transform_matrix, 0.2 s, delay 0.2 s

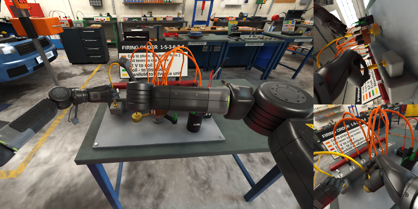R 608 81 205, 55 54 -64, 70 -71 -1, 0, tips 17 39 106, 19 54 109, 7 45 62, -10 44 55, -23 42 50. L 701 211 148, 89 -28 -36, 25 96 -12, 0, tips 18 -38 107, 19 -53 108, 6 -46 62, -10 -43 56, -22 -42 50. Base. Head 0 30. Camera 143 2 500, 80 0 -60, 0 -100 0
right matrix: 0.459 0.701 0.546 0.608 0.443 -0.713 0.543 0.081 0.770 -0.007 -0.638 0.205; gripper: 0.000; thumb: 0.017 0.039 0.106; index: 0.019 0.054 0.109; middle: 0.007 0.045 0.062; ring: -0.010 0.044 0.055; little: -0.023 0.042 0.050
left matrix: -0.383 0.248 0.890 0.701 -0.017 0.961 -0.275 0.211 -0.924 -0.120 -0.364 0.148; gripper: 0.000; thumb: 0.018 -0.038 0.107; index: 0.019 -0.053 0.108; middle: 0.006 -0.046 0.062; ring: -0.010 -0.043 0.056; little: -0.022 -0.042 0.050
base: 0.000 0.000 0.000
head: -0.002 0.523

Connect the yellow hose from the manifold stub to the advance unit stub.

right thumb: 0.019 0.052 0.099; index: 0.022 0.041 0.100; little: -0.022 0.042 0.051
left matrix: -0.392 0.247 0.886 0.700 -0.033 0.959 -0.282 0.212 -0.920 -0.140 -0.367 0.142; thumb: 0.020 -0.052 0.098; index: 0.022 -0.039 0.099
head: -0.004 0.525
